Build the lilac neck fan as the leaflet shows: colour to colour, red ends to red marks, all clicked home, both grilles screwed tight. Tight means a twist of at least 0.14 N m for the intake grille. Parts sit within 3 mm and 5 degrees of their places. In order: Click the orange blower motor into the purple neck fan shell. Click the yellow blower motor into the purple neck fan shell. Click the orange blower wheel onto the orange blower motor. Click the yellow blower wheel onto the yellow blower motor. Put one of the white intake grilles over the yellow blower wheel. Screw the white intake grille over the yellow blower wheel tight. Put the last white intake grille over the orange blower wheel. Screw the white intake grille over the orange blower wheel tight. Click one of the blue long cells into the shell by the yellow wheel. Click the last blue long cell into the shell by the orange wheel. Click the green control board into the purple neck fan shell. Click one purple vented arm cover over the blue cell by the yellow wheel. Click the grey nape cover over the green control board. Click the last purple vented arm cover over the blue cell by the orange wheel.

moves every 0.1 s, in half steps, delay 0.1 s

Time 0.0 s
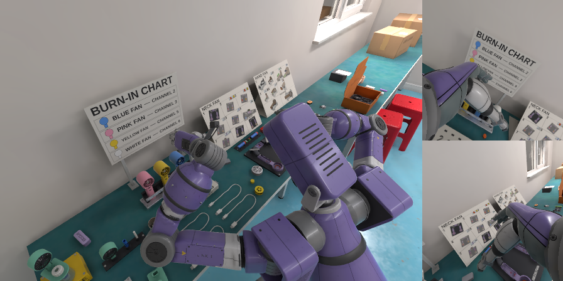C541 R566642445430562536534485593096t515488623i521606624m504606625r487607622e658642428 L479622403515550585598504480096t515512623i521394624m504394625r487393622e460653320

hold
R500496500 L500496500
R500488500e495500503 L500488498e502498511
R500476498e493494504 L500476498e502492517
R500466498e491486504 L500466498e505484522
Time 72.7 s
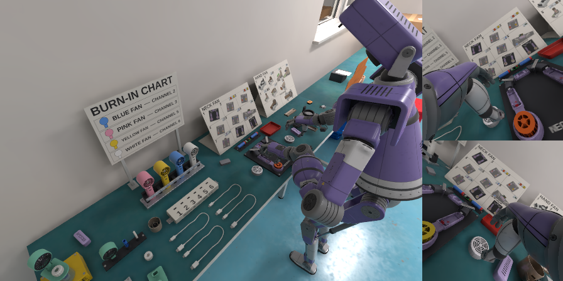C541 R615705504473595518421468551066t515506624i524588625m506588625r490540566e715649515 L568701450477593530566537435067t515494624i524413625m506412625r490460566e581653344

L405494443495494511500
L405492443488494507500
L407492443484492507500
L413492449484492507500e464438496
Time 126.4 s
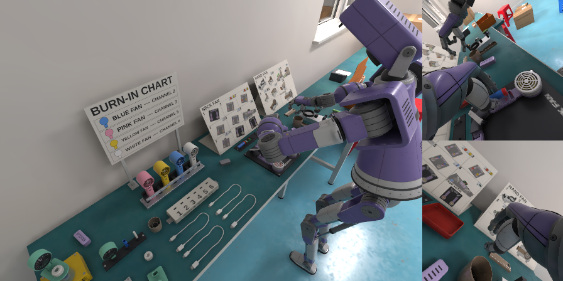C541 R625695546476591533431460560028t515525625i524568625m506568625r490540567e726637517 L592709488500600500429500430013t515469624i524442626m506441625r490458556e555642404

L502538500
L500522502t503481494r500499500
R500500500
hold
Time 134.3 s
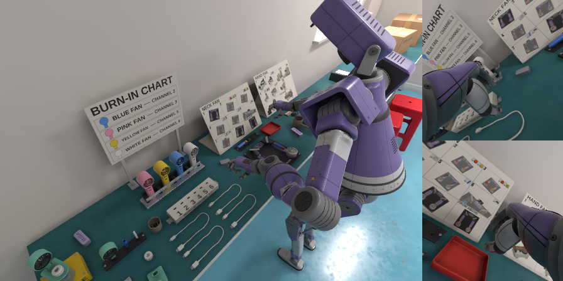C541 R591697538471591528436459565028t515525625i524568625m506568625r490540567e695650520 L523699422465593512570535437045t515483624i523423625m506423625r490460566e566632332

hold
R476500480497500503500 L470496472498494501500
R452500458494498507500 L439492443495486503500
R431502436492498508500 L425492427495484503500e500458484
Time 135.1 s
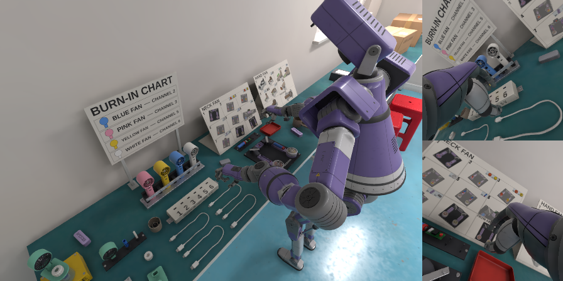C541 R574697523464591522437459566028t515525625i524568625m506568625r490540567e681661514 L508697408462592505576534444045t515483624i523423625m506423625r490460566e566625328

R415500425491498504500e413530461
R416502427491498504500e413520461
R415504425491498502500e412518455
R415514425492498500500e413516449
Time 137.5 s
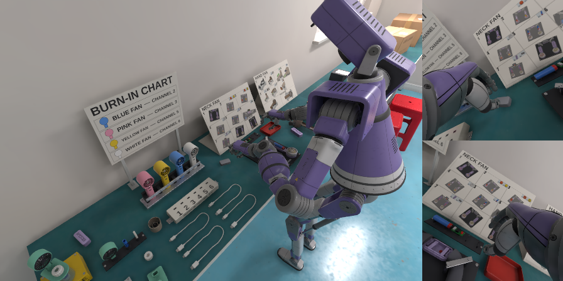C541 R578696513464591519431460560042t515518625i524575625m506575625r490540567e685660514 L526701459470592525570539440017t516468623i523436625m506436624r490460565e564660356

R589500548511496490500e578432525 L534508602506508493500m500497500
R579502541509496490500 L534512600504508493500
R566500534509498490500 L534512598502508492500i500499500
R536500521 L530518583501508494500
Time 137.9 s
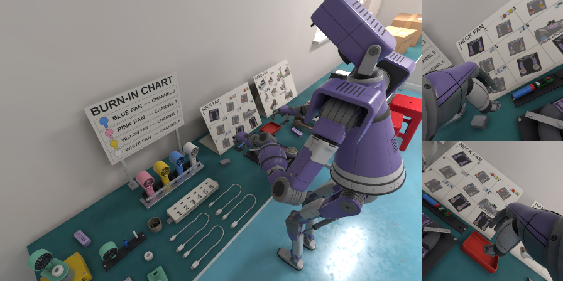C541 R597697523469592525426461555042t515518625i524575625m506575625r490540567e701647519 L534704480476592530568538437028t515475625i524432626m506432625r490460566e566669374

R514500509 L522522565501506494500
R500500500 L511516533
L505506514
hold
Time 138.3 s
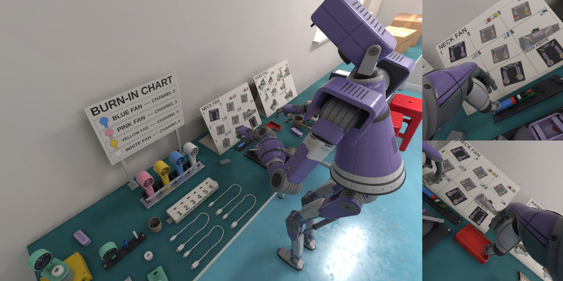C541 R602697526472592526425461554042t515518625i524575625m506575625r490540567e705643520 L539707493481593531567535435028t515475625i524432626m506431625r490460566e568673386

hold
L497510503489500493500
L494518509477500486500
L491520512472500481500
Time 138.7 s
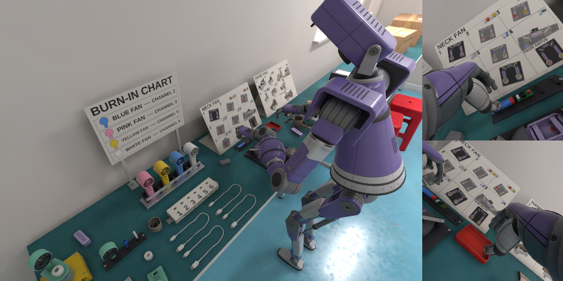C541 R602697525472592526425462554042t515518625i524575625m506575625r490540567e705643520 L539707493481593530567535434028t515475625i524432626m506431625r490460566e568673388

L491522510472500481500
L494522509472500481500e472486551
L496524509473500483500
L497528505480498487500
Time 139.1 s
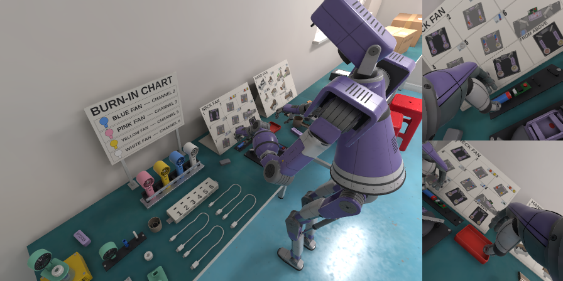C541 R601697525472592526425462554042t515518625i524575625m506575625r490540567e705643520 L538713495495599509570510429028t515475625i524432626m506431625r490460566e562671397

L500530502
L500522500
hold
L500500500500502500500
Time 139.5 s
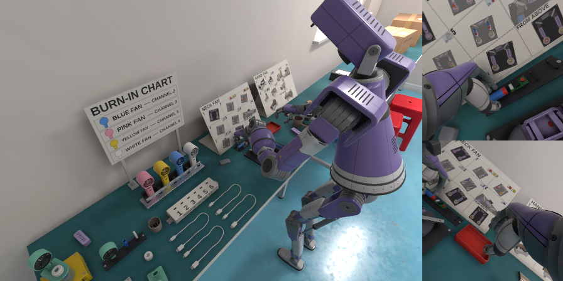C541 R601697525472592526425462554042t515518625i524575625m506575625r490540567e705643520 L538718495500600500571500430028t515475625i524432626m506431625r490460566e562670402

hold
hold
Lt500496500i500504500m500502501
Lt500494500i500506500m500504501
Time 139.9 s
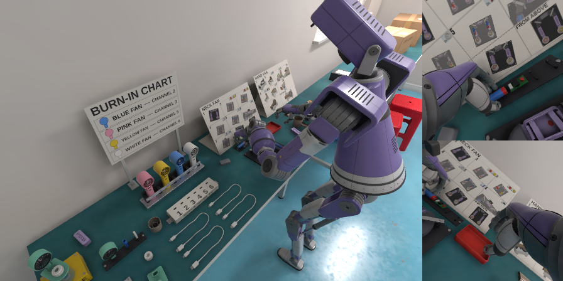C541 R601697525472592526425462554042t515518625i524575625m506575625r490540567e705643520 L538718495500600500570500429028t515475625i524432626m506431625r490460566e561670402

Lt500494500i500506500m500505500
Lt500495500i500506500m500506500
Lt500495500i500506500m500506500
Lt500497500i500502500m500505500
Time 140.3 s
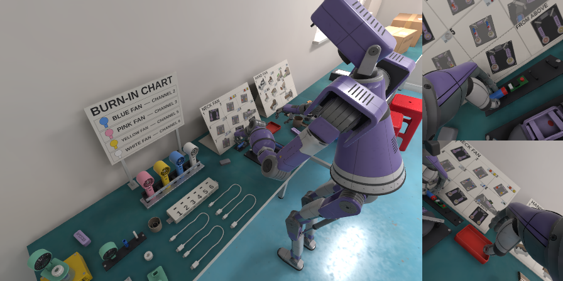C541 R602697525472592526425462554042t515518625i524575625m506575625r490540567e705643520 L538718495500600500570500429016t515469625i524438626m506437626r490460566e561670402

Lt500497499i500503499m500501499
L500502500t501491497i499505498m500503498r500500499
Lt501484495i498508497m500506497r500500497
Lt502481494i498510497m500508497
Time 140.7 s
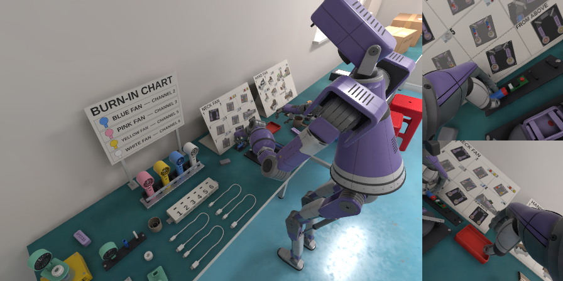C541 R602697525472592526425462554042t515518625i524575625m506575625r490540567e705643520 L538718495500600500570500429014t515468625i524440626m506439625r490460566e561670402

L500496500r500500497
L500478500t502482494m499508497r500500497
L500458498503504503500
L503456495512512509500r500500497
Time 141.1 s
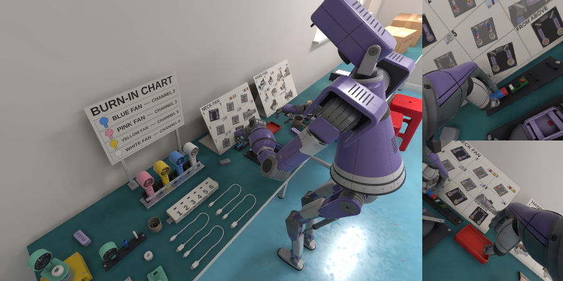C541 R601697525472592526425462554042t515518625i524575625m506575625r490540567e705643520 L538715496500600501570500429013t515467625i524440626m506439625r490460562e561670402

L509468488520522513500
L514476483521528515500r500499497
L520480478521530517500
L522484474520532519500
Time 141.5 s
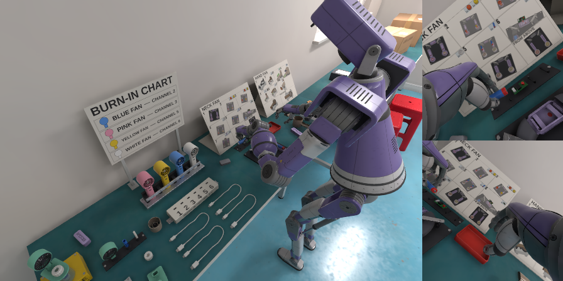C541 R601697525472592526425461554042t515518625i524575625m506575625r490540567e705643520 L540709493492599514557516420013t515467625i524440626m506439625r490459559e559669393

L522490474518532519500r500499498
L525492473514532518500
L527494471512534519500e483474441
L526494469508534518500
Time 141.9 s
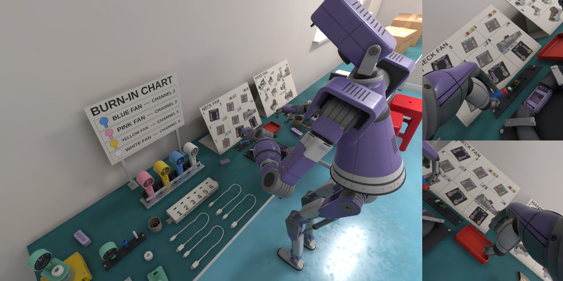C541 R601697525472592526425461554042t515518625i524575625m506575625r490540567e705643520 L544707489484595527538531413013t515467625i524440626m506439625r490458557e558666379

L526498467504534517500
L528496470498536516500
L530498468494538515500
L528498470493538513500
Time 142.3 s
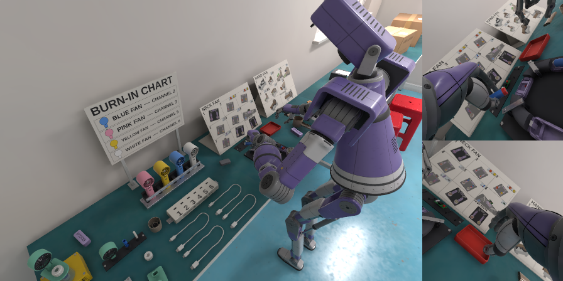C541 R601697525472592526425461554042t515518625i524575625m506575625r490540567e705643520 L549706483480592534511537408013t515467625i524440626m506439625r490458556e553660370

L528500470491536512500r500499499
L528500470491538512500
L528500468489538512500
L528500470486536507500
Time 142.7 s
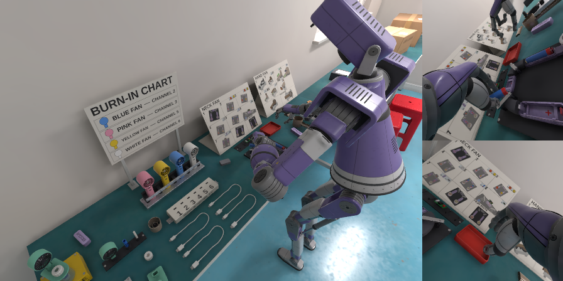C541 R602697525472592526425461554042t515518625i524575625m506575625r490540567e705643520 L556705476480592535479531407013t515467625i524440626m506439625r490457555e545650366

L527500473481536504500
L524500475477534501500
L520500476474534498500
L520502476475532494500
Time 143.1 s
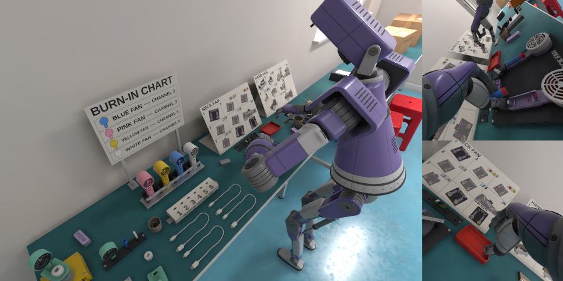C541 R601697525472592526425462554042t515518625i524575625m506575625r490540567e705643520 L561705470485595527456518412013t515467625i524440626m506439625r490457555e536639369

L520502478473532494500
L521504480471532491500
L518506484472530489500
L512510491476526488500
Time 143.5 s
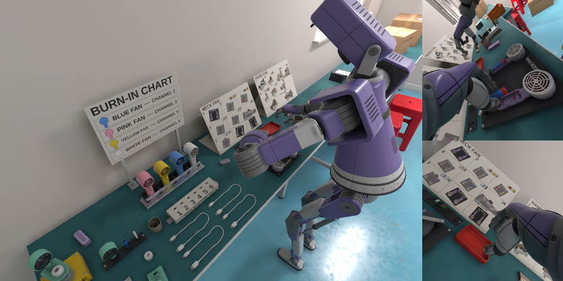C541 R601697525472592527425462554042t515518625i524575625m506575625r490540567e705643520 L565706464493599511438505422013t515467625i524440626m506439625r490457555e529631377

L507514496480522489500
L502510499487514493500
hold
L500500500
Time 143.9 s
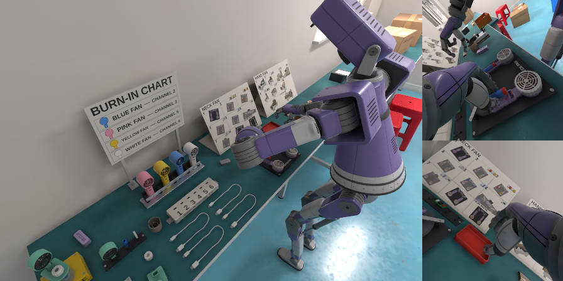C541 R601697525472592526425462554042t515518625i524575625m506575625r490540567e705643520 L567709463500600501429500430013t515467625i524440626m506439625r490457555e527629384

hold
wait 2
L502518500500498500500
L502534500500496500500e504512509
L502536499e504512509
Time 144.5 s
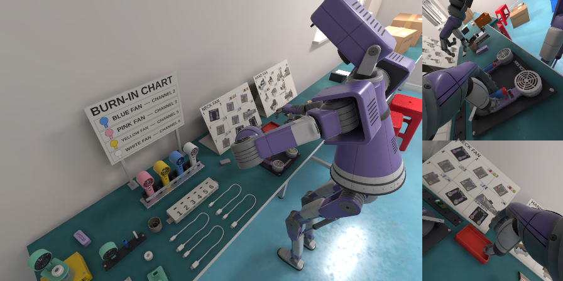C541 R601697525472592526425461554042t515518625i524575625m506575625r490540567e705643520 L567710463500600500429500430013t515467625i524440626m506439625r490457555e527630385

L500522500
hold
L500504500
hold
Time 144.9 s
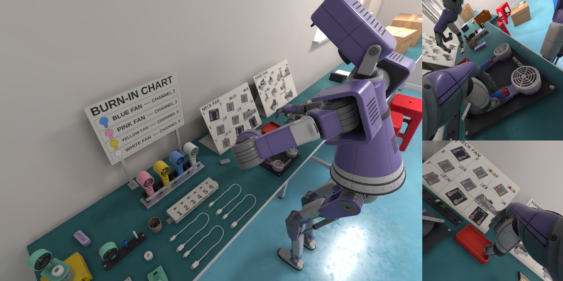C541 R602697525472592526425461554042t515518625i524575625m506575625r490540567e705643520 L567715463500600500430500429013t515467625i524440626m506439625r490457555e528631386

hold
Lt501491497i499505498m500504498
Lt500499500i500499500m500500501
Lt500501500m500499500
L500500500t500501500i500498500m500498500
L498488500t500502500i500498500m500498500
L498476501t500502500i500497500m500497500
L498478501t500505500i500494500m500495500r500502504
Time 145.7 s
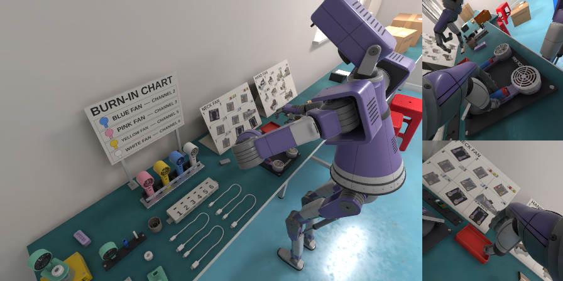C541 R601697525472592526425462554042t515518625i524575625m506575625r490540567e705643520 L567714463500600500430500429017t515470625i524438626m506437625r490457555e528631386

Lt500503500i500496500m500497500r500501505
Lm500498500r500501506
Lr500501506
Lt500495500i500505500m500503500r500502506
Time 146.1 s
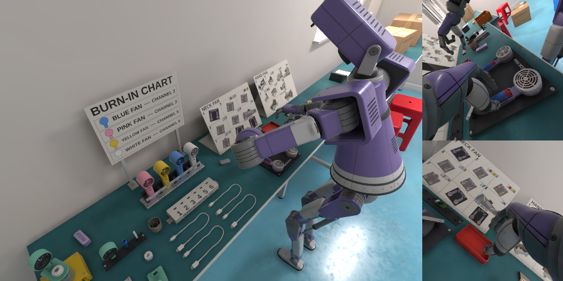C541 R601697525472592526425461554042t515518625i524575625m506575625r490540567e705643520 L567711463500600500430500429025t515473625i524433626m506433626r490458560e527630385

Lt500493500i500507500m500506500r500501504
Li500507500
Lt500494500i500507500m500506500
Lt500494500i500507500m500506500
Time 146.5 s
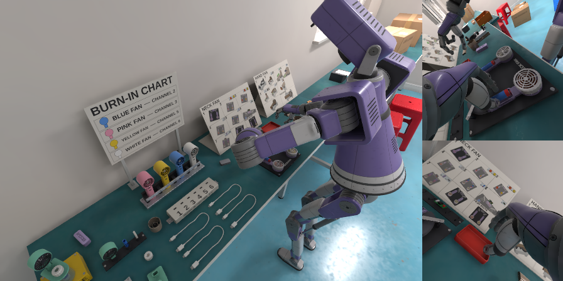C541 R602697525472592526425462554042t515518625i524575625m506575625r490540567e705643520 L567711463500600500430500429014t515468625i524439626m506438626r490460566e527630385

Lt500494499i500507499m500506499
Lt500494499i500507499m500506499
Lt500494500m500505500
Lt500496500m501500500
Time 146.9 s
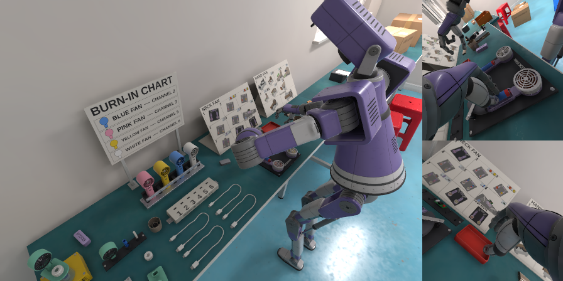C541 R602697525472592526425462554042t515518625i524575625m506575625r490540567e705643520 L567711463500600500430500429002t515462624i524446626m506444625r490460566e527630385

L498508500t500498499i499502499m500502499
L499514498t501495498i498503499m500503498r500500499
L500518498t501496498r500500498
L499520498t501496498i499503499
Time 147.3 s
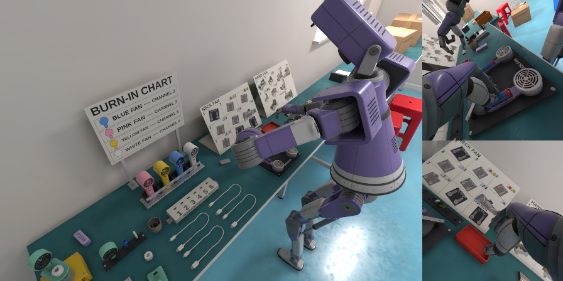C541 R602697525472592526425461554042t515518625i524575625m506575625r490540567e705643520 L567712463500600500430500429000t515458624i524449625m506445625r490460566e527630386

L499516498r500500498
hold
hold
L497476497
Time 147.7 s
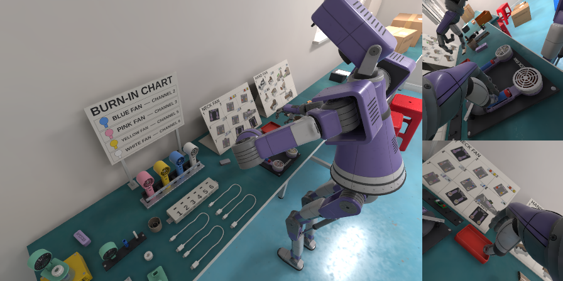C541 R602697525472592526425462554042t515518625i524575625m506575625r490540567e705643519 L567713463500600500430500429000t514459624i523450625m507446625r490460563e528631386

L497444497
L498444501t501495499i499503499
Lt501494498m500502499
Lt501493498i499504499m500503499r500499499
